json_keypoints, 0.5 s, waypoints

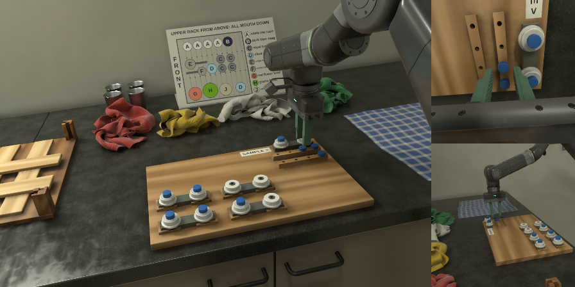R 729 148 930, 0 0 -100, 97 22 0, 30. Base. Camera -99 319 1375, 88 6 -48, 3 -100 -8
{"arm": {"points": [729.6, 148.2, 1050.1, 704.7, 142.3, 930.1, 753.7, 153.6, 930.0]}, "base": [0.0, 0.0, 0.000]}

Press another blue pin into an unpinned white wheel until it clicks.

{"arm": {"points": [729.4, 147.7, 1025.9, 719.6, 145.8, 905.9, 739.4, 150.3, 906.0]}, "base": [0.1, 0.0, 0.000]}
